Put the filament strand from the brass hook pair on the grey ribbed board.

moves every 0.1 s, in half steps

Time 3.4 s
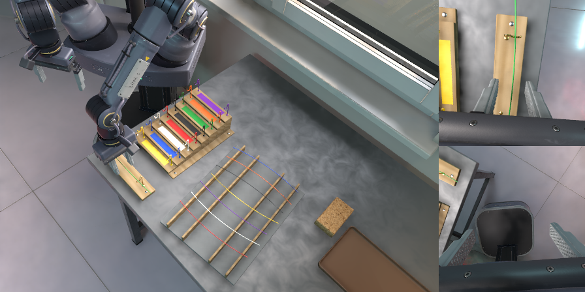C556 R397705439500600500402500520110e366605498 L444739390509599491429500430039e478627438

L500498502
hold
L500498502500500500461
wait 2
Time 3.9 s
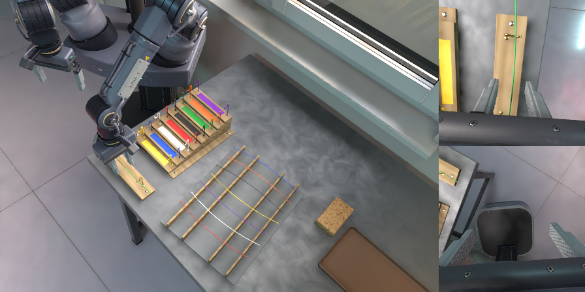C556 R397705439500600500402500520110e366605498 L444739390509599491429500430039e478627438

hold
hold
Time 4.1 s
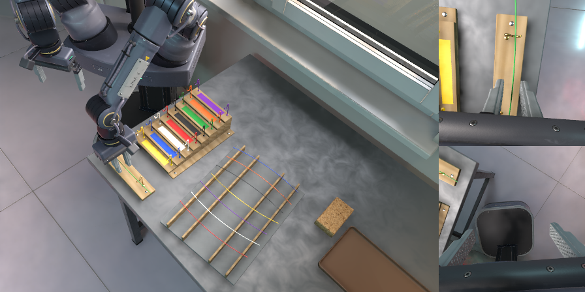C556 R397705439500600500402500520110e366605498 L444739390509599491429500430023e478627438

hold
hold
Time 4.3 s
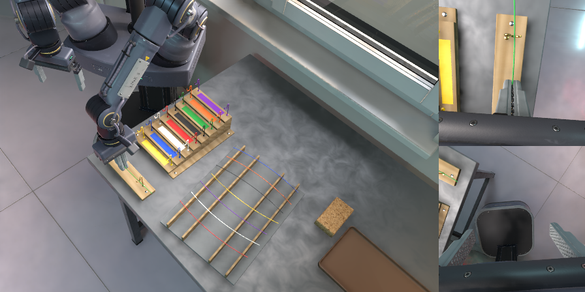C556 R397705439500600500402500520110e366605498 L444739390509599491429500430001e478627438

hold
L500496500
L500478500
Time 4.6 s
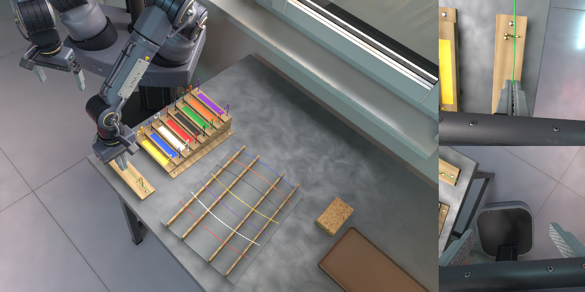C556 R397705439500600500402500520110e366605498 L444738390509599491429500430001e478627438

L504458500
L519446487e531484514
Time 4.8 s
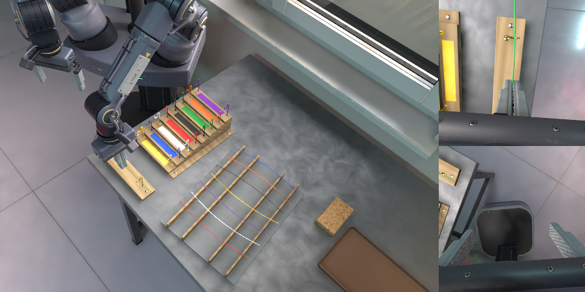C556 R397705439500600500402500520110e366605498 L444734390509599491429500430001e479625440

L536444470500498502500
L558456450498498502500
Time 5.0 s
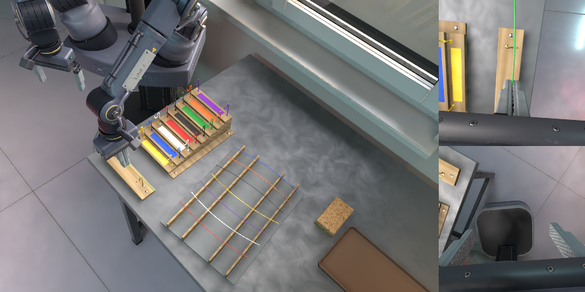C556 R397705439500600500402500520110e366605498 L448728387508599491429500429001e484624441

L570472439498496502500
L581484429498494504500
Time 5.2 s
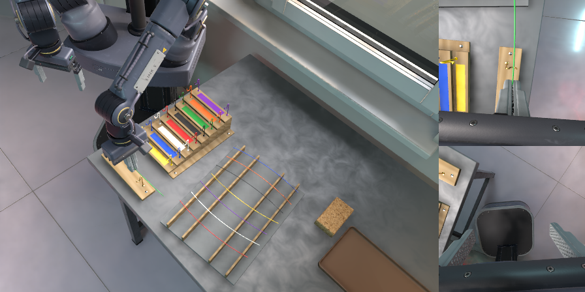C556 R397705439500600500402500520110e366605498 L455725380508599490430498429001e488624441

L583490428496496504500
L581496431496496502500
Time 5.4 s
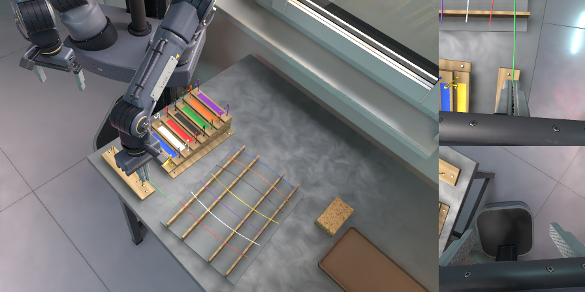C556 R397705439500600500402500520110e366605498 L463724374506599490431497428001e492627439

L583500430496494502500
L581506429496494502500
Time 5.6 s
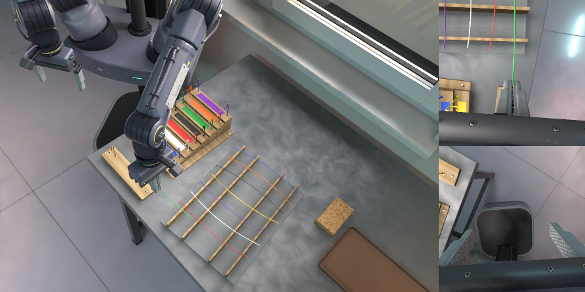C556 R397705439500600500402500520110e366605498 L474724364506599488433495426001e495630436

L581508427496496502500
L581512429496496504500
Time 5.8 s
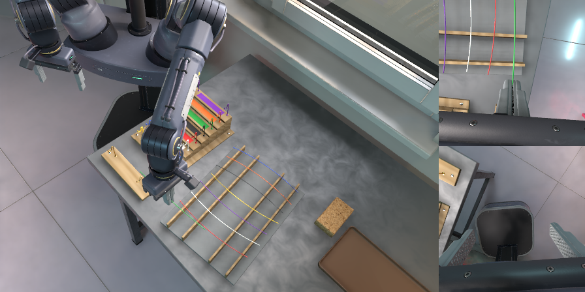C556 R397705439500600500402500520110e366605498 L481724358505599487434494425001e498635433

L579518431496496504500
L577526433496496502500
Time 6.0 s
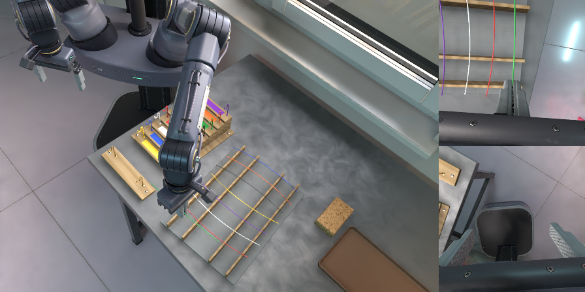C556 R397705439500600500402500520110e366605498 L490726350504599487435492424001e501642429

L573534437496496502500
L549538457496496502500
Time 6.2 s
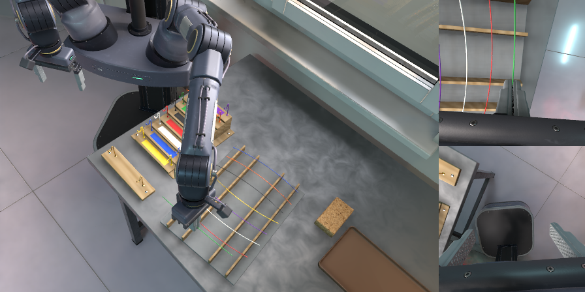C556 R397705439500600500402499520110e366605498 L498730342503599486436491423001e502652425

L530538474
L513520489
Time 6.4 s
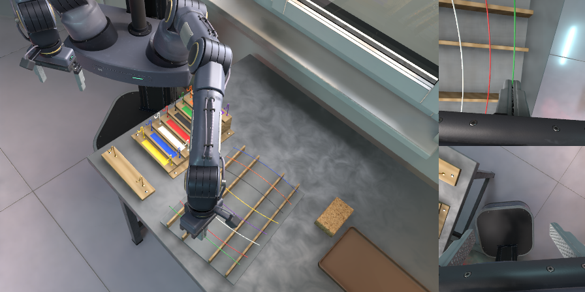C556 R397705439500600500402499520110e366605498 L503734338502599485438490423001e502658423

hold
hold
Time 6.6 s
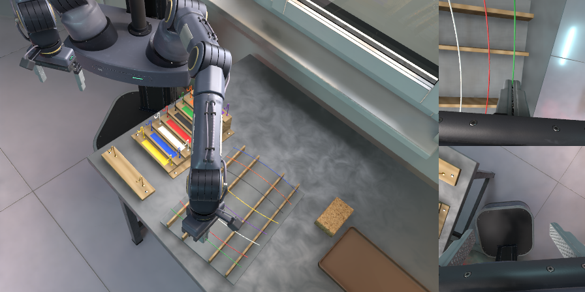C556 R397705439500600500402499520110e366605498 L504736337503599484438489423001e502659422

hold
L498498502
hold
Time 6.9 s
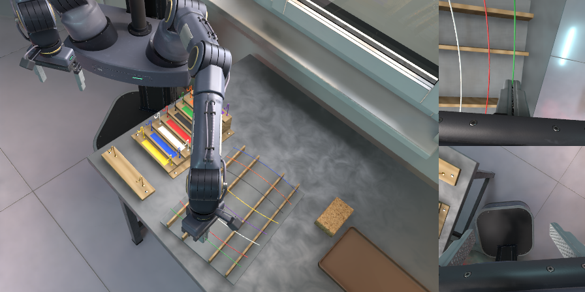C556 R397705439500600500402499520110e366605498 L504736337503599484438489423001e502659422

R500498502 L496498502
hold
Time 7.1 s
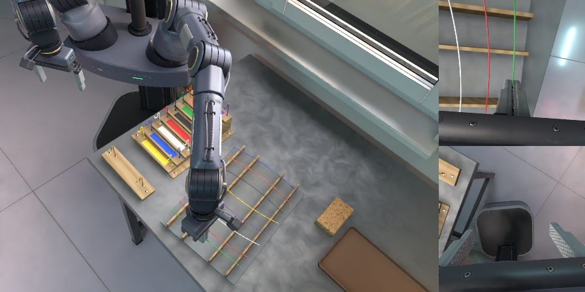C556 R397705439500600501402499520110e366605498 L504736337503599484438489423001e502659422

hold
hold
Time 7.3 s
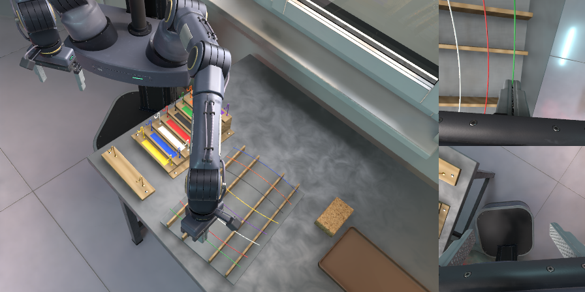C556 R397705439500600501402499520110e366605498 L504736337503599484438489423001e502659422

L500516502
L500534502
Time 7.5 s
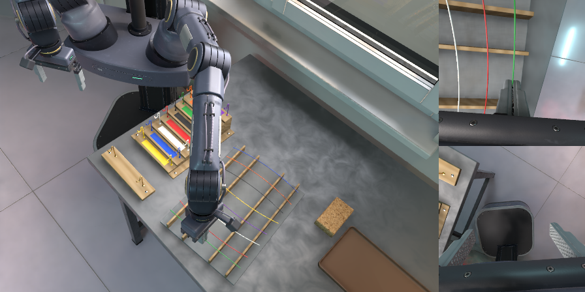C556 R397705439500600500402499520110e366605498 L504739337503599484438489423001e502660422

L500532502
L500518502
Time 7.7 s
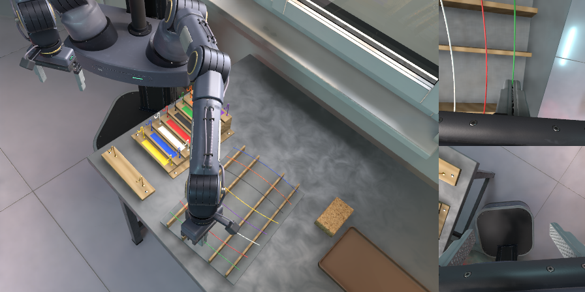C556 R397705439500600501402499520110e366605498 L504742336503599484438489423001e502662421

hold
hold
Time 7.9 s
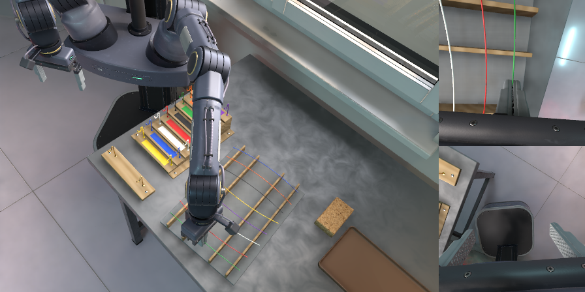C556 R397705439500600500402499520110e366605498 L504742337503599484438489423001e502662421

L500500502500500500526
hold
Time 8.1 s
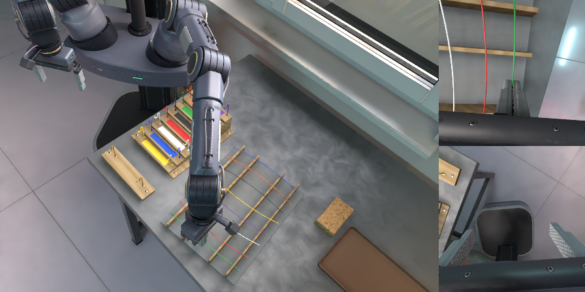C556 R397705439500600500402499520110e366605498 L504742336503599484438489423001e502662421

hold
hold
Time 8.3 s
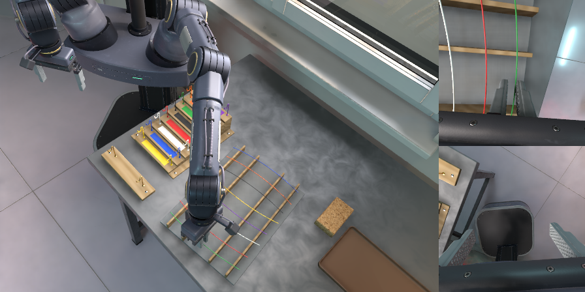C556 R397705439500600500402499520110e366605498 L504743337503599484438489423019e502662421

hold
hold
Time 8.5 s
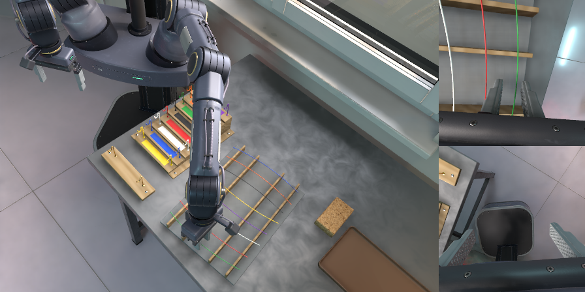C556 R397705439500600501402499520110e366605498 L504743336503599484438489423026e502662421

L498492504
L497470508
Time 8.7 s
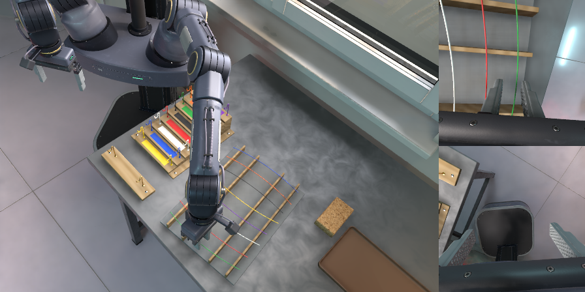C556 R397705439500600501402499520110e366605498 L504742337503599484438489423026e502662421

L497442512e509466511
L493414516
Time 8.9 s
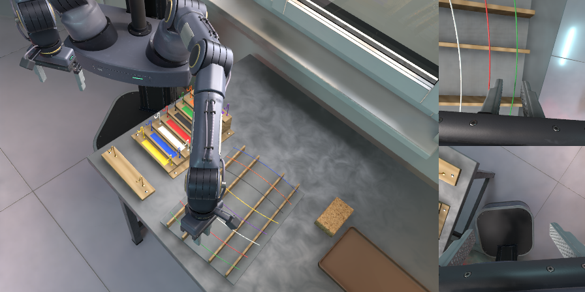C556 R397705439500600500402499520110e366605498 L503734338503599484438489423026e503658423

L491398517
L487398517
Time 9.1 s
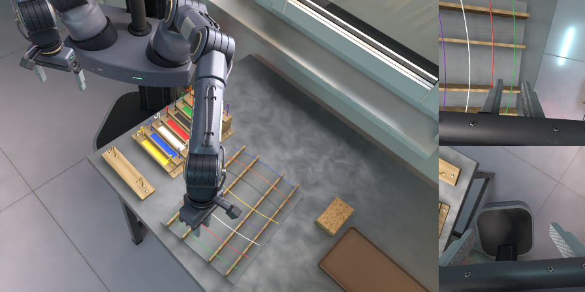C556 R397705439500600501402499520110e366605498 L503726339503599484438489423026e504651426

L487414517
L491450511
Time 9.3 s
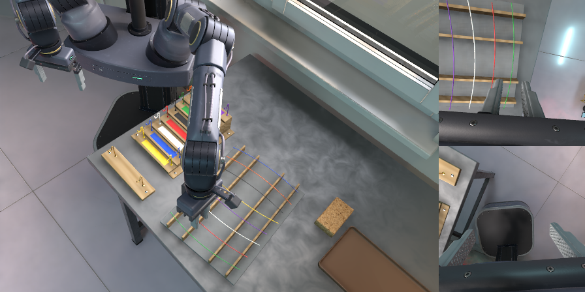C556 R397705439500600501402499520110e366605498 L501716341503599484438489423026e503646428

hold
hold
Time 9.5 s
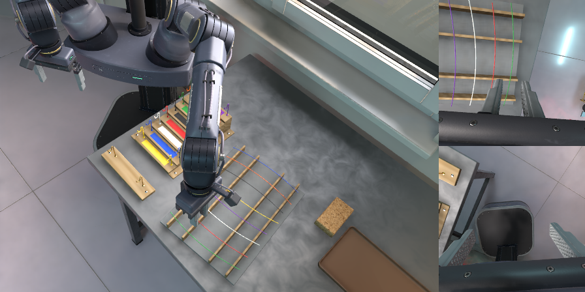C556 R397705439500600501402499520110e366605498 L501714341503599484438489423026e503645428

hold
hold
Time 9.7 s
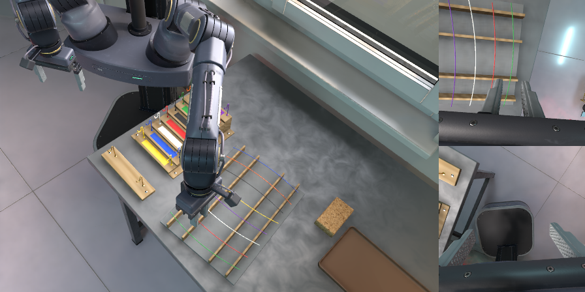C556 R397705439500600501402499520110e366605498 L501714341503599484438489423026e503645428

hold
L500498502
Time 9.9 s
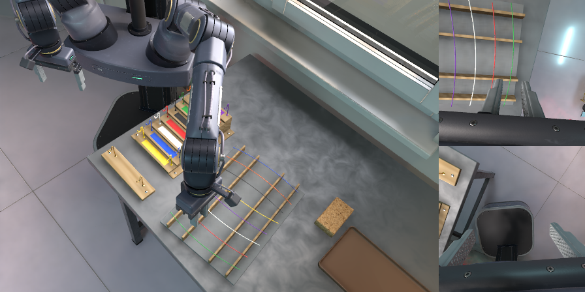C556 R397705439500600500402499520110e366605498 L501714341503599484438489423026e503645428

hold
hold
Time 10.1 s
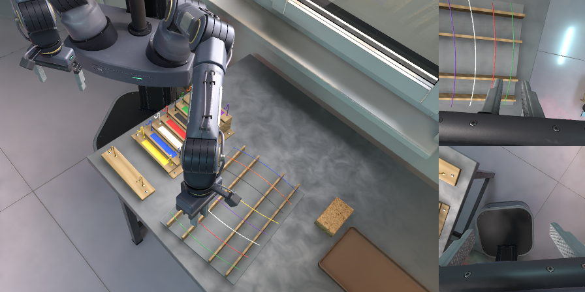C556 R397705439500600500402499520110e366605498 L501714341503599484438489423026e503645428

hold
hold
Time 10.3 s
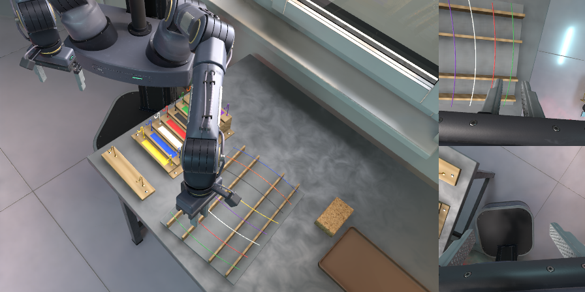C556 R397705439500600500402499520110e366605498 L501714341503599484438489423026e503645428

done
